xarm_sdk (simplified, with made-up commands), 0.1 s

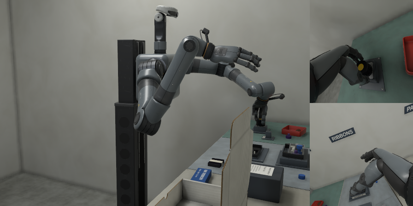R 489 -317 1186, 56 65 -51, 80 -58 14, 96, tips 17 -13 122, 29 106 123, 6 107 125, -18 107 121. L 569 257 844, -1 1 -100, 31 -95 -1, 57, tips 17 -10 124, 27 -83 124, 6 -83 124, -13 -40 66. Base. Camera 542 -1565 1232, -31 94 -17, 95 32 0
right.set_servo_cartesian([489.3, -316.5, 1185.9, 164.4, -58.3, 67.5])
right.set_gripper_position(850)
right.move_thumb(16.8, -12.7, 121.9)
right.move_index(29.1, 105.9, 123.5)
right.move_middle(5.6, 107.0, 124.6)
right.move_ring(-18.0, 106.8, 121.1)
left.set_servo_cartesian([568.8, 257.2, 844.3, -179.4, 0.2, 18.0])
left.set_gripper_position(502)
left.move_thumb(17.0, -10.1, 123.5)
left.move_index(26.9, -83.4, 124.5)
left.move_middle(5.6, -83.2, 124.3)
left.move_ring(-13.1, -40.4, 66.3)
base.move(0.0, 0.0, 0.0)

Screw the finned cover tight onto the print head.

right.set_servo_cartesian([489.0, -316.0, 1186.3, 164.3, -58.3, 67.6])
left.set_servo_cartesian([568.7, 257.5, 844.2, -179.4, 0.3, 17.7])
left.set_gripper_position(492)
left.move_thumb(17.1, -12.1, 123.5)
left.move_index(26.7, -81.5, 124.5)
left.move_middle(5.6, -81.3, 124.3)
left.move_ring(-13.2, -40.4, 66.4)
